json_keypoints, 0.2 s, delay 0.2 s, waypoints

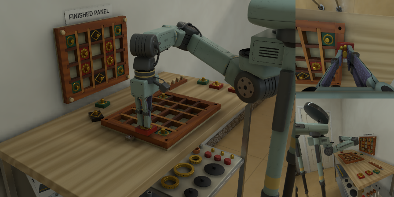R 487 264 93, 0 1 -100, -6 100 1, 12. Base. Camera -95 995 548, 57 -73 -38, -79 -61 -3
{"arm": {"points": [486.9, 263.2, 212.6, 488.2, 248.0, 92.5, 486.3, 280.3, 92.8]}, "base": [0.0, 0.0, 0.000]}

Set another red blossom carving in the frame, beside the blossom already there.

{"arm": {"points": [513.9, 171.8, 211.9, 514.4, 162.0, 91.9, 514.2, 182.0, 91.9]}, "base": [-0.2, 0.4, 0.000]}
